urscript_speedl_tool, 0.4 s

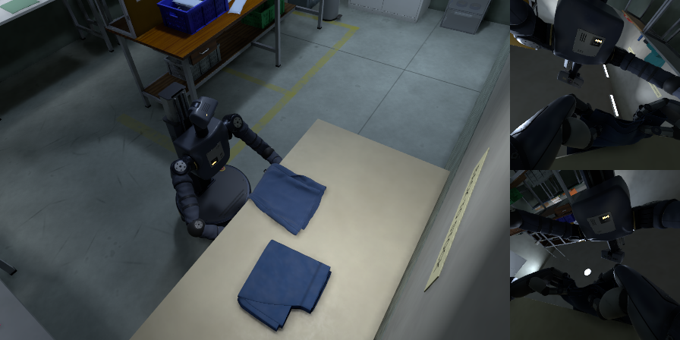R -68 1477 1042, 61 -55 56, -77 -27 57, 1, tips 17 45 121, 21 62 126, 4 59 125, -12 54 122, -27 57 109. L -22 1449 1130, -33 -54 -77, 75 34 -56, 0, tips 17 -45 122, 21 -61 126, 4 -59 125, -13 -54 122, -28 -56 109. Base. Camera 2147, -5 77 64, 100 7 0

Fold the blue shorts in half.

speedl(in_tool([-0.003, 0.025, 0.001, 0.14, 0.00, 0.20]), a=5) # right
rq_move(253) # right
set_thumb([0.000, 0.000, 0.000]) # right
set_index([-0.001, -0.003, 0.000]) # right
set_middle([0.000, 0.000, 0.000]) # right
set_ring([0.000, -0.003, 0.000]) # right
set_little([0.000, -0.003, 0.000]) # right
speedl(in_tool([0.001, -0.021, 0.000, -0.12, 0.00, -0.17]), a=5) # left
rq_move(255) # left
set_thumb([0.000, 0.000, 0.000]) # left
set_index([0.000, 0.000, 0.000]) # left
set_middle([0.000, 0.000, 0.000]) # left
set_ring([0.000, 0.000, 0.000]) # left
set_little([0.000, 0.000, 0.000]) # left
set_base([0.000, 0.000, 0.000])
